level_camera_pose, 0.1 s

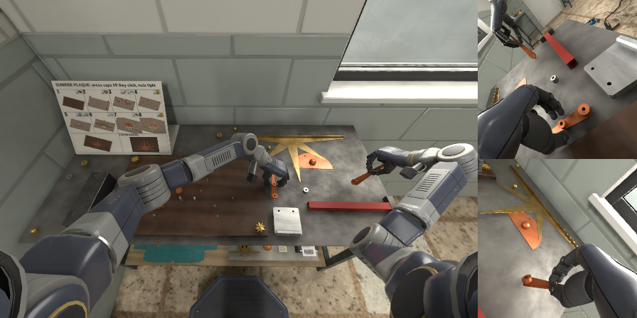R 480 588 392, -1 100 4, -37 -4 93, 0, tips 15 39 123, 22 50 122, 7 59 126, -10 43 56, -22 41 51. L 135 659 383, 4 100 0, -100 4 6, 25, tips 15 -27 124, 24 -67 125, 6 -68 126, -10 -40 66, -21 -39 60. Base. Head 0 53. Camera 680, 0 80 60, 100 0 0
R620647348499600504463496593000t500500500i500500500m500500500r500500500l500500500 L534665346504600500400504506025t500500500i500500500m500500500r500500500l500500500 B500500500 E500500

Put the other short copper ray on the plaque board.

Rt502511496i500499500m498484491 L533667346504600500400504506025t499500500i500501500m500501500r500500499l499500500
